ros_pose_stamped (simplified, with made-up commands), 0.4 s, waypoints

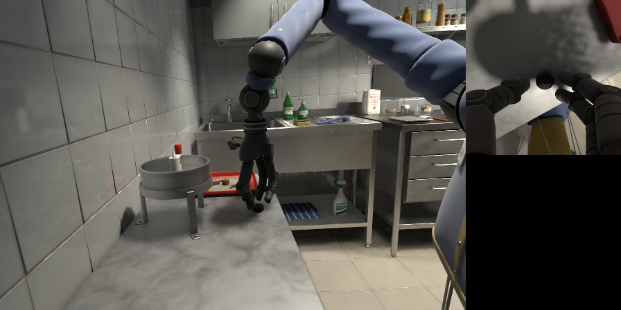R 578 -103 862, 1 0 -100, -26 -97 0, 39, tips 0 -32 177, 15 30 178, -15 30 178. Camera 345 583 1147, 39 -89 -22, -92 -39 -5
pose: {position: {x: 0.5783, y: -0.1029, z: 0.8619}, orientation: {x: -0.991, y: 0.130, z: -0.004, w: 0.002}}
gripper: {position: 0.0393}
thumb: {thumb_x: 0.0000, thumb_y: -0.0316, thumb_z: 0.1766}
index: {index_x: 0.0152, index_y: 0.0304, index_z: 0.1778}
middle: {middle_x: -0.0152, middle_y: 0.0299, middle_z: 0.1783}

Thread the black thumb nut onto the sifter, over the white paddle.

pose: {position: {x: 0.5772, y: -0.1034, z: 0.8427}, orientation: {x: -0.991, y: 0.131, z: -0.005, w: 0.002}}
gripper: {position: 0.0249}
thumb: {thumb_x: 0.0000, thumb_y: -0.0236, thumb_z: 0.1765}
index: {index_x: 0.0152, index_y: 0.0236, index_z: 0.1778}
middle: {middle_x: -0.0152, middle_y: 0.0211, middle_z: 0.1783}
